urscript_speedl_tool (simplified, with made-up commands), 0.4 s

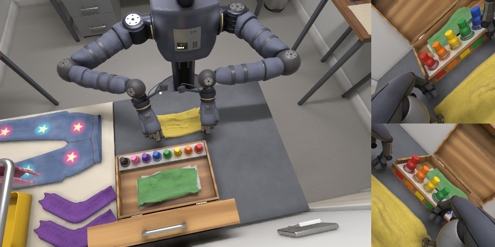R -130 819 329, 3 100 -8, 40 -8 -91, 36, tips 15 21 124, 24 72 125, 6 72 125, -10 40 66, -22 39 59. L 71 831 369, 0 100 -3, -9 3 100, 35, tips 15 -22 124, 23 -72 126, 6 -72 125, -10 -40 66, -21 -39 59. Base. Camera 863, -1 91 42, 100 1 0

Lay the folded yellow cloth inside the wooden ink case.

right: speedl(in_tool([0.000, -0.002, 0.046, 0.00, 0.00, -0.01]), a=5)
right: rq_move(160)
right: set_thumb([0.000, 0.000, 0.000])
right: set_index([0.000, 0.000, 0.000])
right: set_middle([0.000, 0.000, 0.000])
right: set_ring([0.000, 0.000, 0.000])
right: set_little([0.000, 0.000, 0.000])
left: speedl(in_tool([0.002, 0.000, 0.024, 0.00, 0.00, 0.00]), a=5)
left: rq_move(161)
left: set_thumb([0.000, 0.000, 0.000])
left: set_index([0.000, 0.000, 0.000])
left: set_middle([0.000, 0.000, 0.000])
left: set_ring([0.000, 0.000, 0.000])
left: set_little([0.000, 0.000, 0.000])
set_base([0.000, 0.000, 0.000])
